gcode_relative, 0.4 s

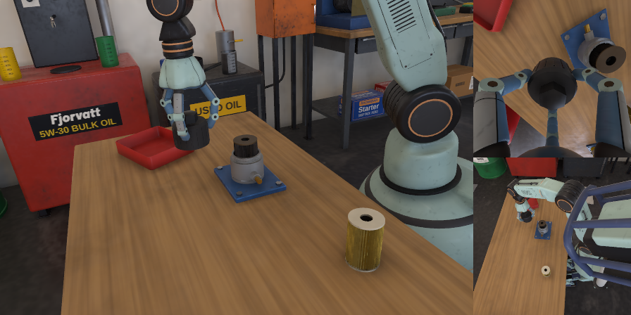R 391 -208 153, -1 0 -100, -48 88 0, 69, tips 0 -43 146, 38 22 146, -35 21 146. Base. Camera 575 506 427, -33 -83 -44, -91 41 -8

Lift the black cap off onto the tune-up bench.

G91 G1 X19.3 Y-4.8 Z-82.5 A0.0 B-0.3 C1.2 S53.5
M100 (thumb) 0.0 0.8 -1.0
M100 (index) -1.6 -1.0 -1.8
M100 (middle) -0.2 -1.5 -0.1
